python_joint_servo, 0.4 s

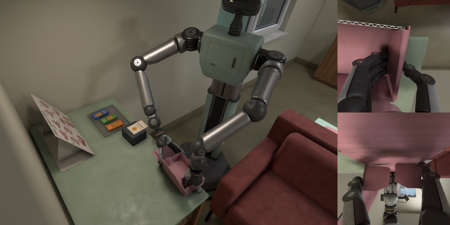R joints 65 40 -119 90 6 6 -31, 536 -41 818, 31 77 -56, -94 34 -5, 126, tips 0 -83 141, 23 63 152, 0 75 147, -23 73 148. L joints 81 8 -122 51 -59 13 27, 626 136 807, -1 1 -100, 38 93 0, 27, tips 0 23 145, 23 -21 147, 0 -21 147, -23 -21 146. Torso joints 813. Base. Camera 1218 288 1824, -66 -37 -65, -53 84 7
right.servo_j([1.139, 0.706, -2.074, 1.566, 0.113, 0.112, -0.543])
right.gripper.move(0.126)
right.move_thumb(0.000, -0.083, 0.141)
right.move_index(0.023, 0.063, 0.152)
right.move_middle(0.000, 0.075, 0.147)
right.move_ring(-0.023, 0.073, 0.148)
left.servo_j([1.411, 0.146, -2.128, 0.893, -1.024, 0.221, 0.467])
left.gripper.move(0.027)
left.move_thumb(0.000, 0.023, 0.145)
left.move_index(0.023, -0.021, 0.147)
left.move_middle(0.000, -0.021, 0.147)
left.move_ring(-0.023, -0.021, 0.146)
torso.move(0.813)
base.move(0.000, 0.000, 0.000)

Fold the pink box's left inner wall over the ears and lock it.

right.servo_j([1.136, 0.706, -2.076, 1.564, 0.116, 0.105, -0.548])
right.gripper.move(0.121)
right.move_thumb(0.000, -0.073, 0.146)
right.move_index(0.023, 0.080, 0.145)
right.move_middle(0.000, 0.074, 0.147)
right.move_ring(-0.023, 0.077, 0.145)
left.servo_j([1.412, 0.148, -2.127, 0.897, -1.025, 0.219, 0.468])
left.gripper.move(0.026)
left.move_middle(0.000, -0.022, 0.146)
left.move_ring(-0.023, -0.019, 0.146)
